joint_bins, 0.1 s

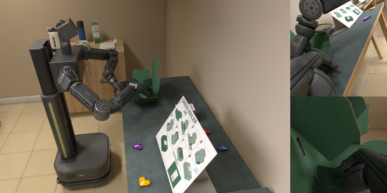R joints 57 46 -65 103 64 -40 -51, 584 -105 808, 67 0 -74, 0 100 0, 0, tips 13 35 104, 18 45 105, 4 44 105, -11 42 102, -24 41 92. L joints 69 34 -98 133 20 -56 76, 362 -60 790, 4 -31 -95, -72 65 -24, 50, tips 13 -8 104, 17 -71 105, 3 -71 105, -10 -71 102, -23 -73 92. Torso joints 595. Base. Camera 406 -1462 1662, 9 84 -53, 99 -12 -3

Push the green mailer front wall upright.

128 128 128 128 128 128 128 0 128 128 128 128 128 128 128 128 128 128 128 128 128 128 128 128 128 128 128 128 128 128 158 128 128 128 128 128 128 128 128 128 128 128 128 128 128 128 128 128 128 128
